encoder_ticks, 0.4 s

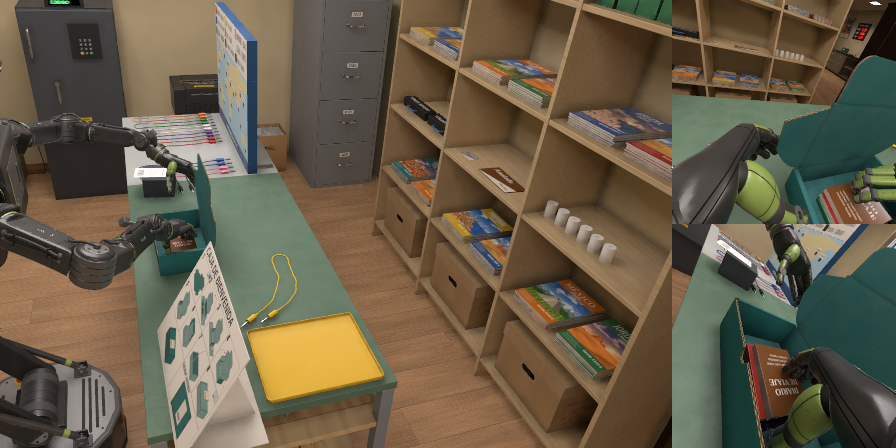R joints 77 42 -97 104 59 -28 22, 500 -40 895, 15 20 -97, 57 79 25, 81, tips 15 -1 125, 21 94 126, 4 95 125, -13 95 122, -27 95 107. L joints 60 58 -65 96 91 -33 44, 560 170 984, 0 -77 -64, -100 -1 1, 80, tips 15 1 124, 21 -94 125, 4 -94 125, -12 -95 122, -28 -96 107. Torso joints 427. Base. Camera 373 -1543 1899, 34 78 -52, 93 -36 7
2925,2527,943,3234,2716,1734,2297,81,15,-1,125,21,94,126,4,95,125,-13,95,122,-27,95,107,2728,2708,1313,3142,3085,1668,2553,80,15,1,124,21,-94,125,4,-94,125,-12,-95,122,-28,-96,107,427,0,0,2048

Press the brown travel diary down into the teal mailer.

2929,2516,930,3221,2735,1721,2287,80,15,-1,125,21,93,125,4,93,127,-13,96,122,-27,95,107,2676,2785,1301,3296,2886,1746,2707,80,15,1,125,21,-94,125,4,-95,125,-12,-94,122,-28,-96,107,427,0,0,2048
